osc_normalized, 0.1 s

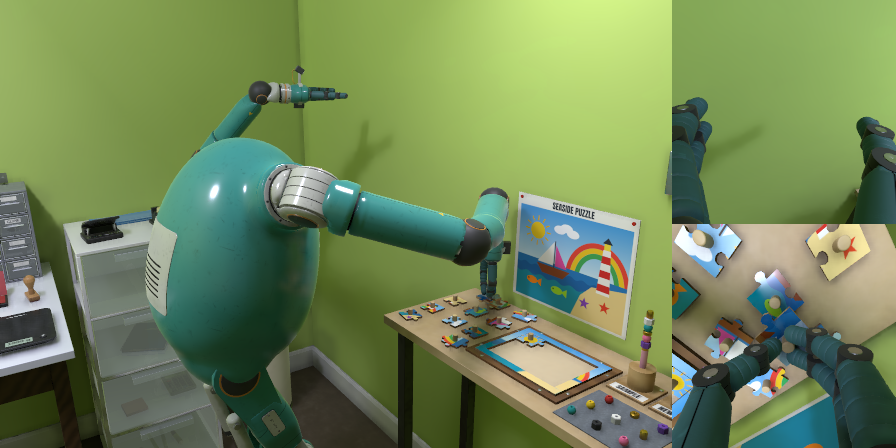R 553 -226 61, 0 0 -100, 61 79 0, 2, tips 0 -10 146, 12 9 147, -12 10 147. L 451 348 534, 96 -27 -7, -27 -96 2, 126, tips 0 75 145, 12 -74 147, -12 -74 147. Base. Camera -451 -1201 650, 48 83 -28, 86 -50 -3

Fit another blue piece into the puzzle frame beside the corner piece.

[-0.067, -0.138, -0.004, 0.000, 0.000, 0.000, 1.00, 0.000, 0.000, 0.000, 0.000, 0.000, 0.000, 0.000, 0.000, 0.000, 0.000, 0.000, 0.000, 0.000, 0.000, 0.000, -1.00, 0.000, 0.000, 0.000, 0.000, 0.000, 0.000, 0.000, 0.000, 0.000, 0.000, 0.000, 0.000]
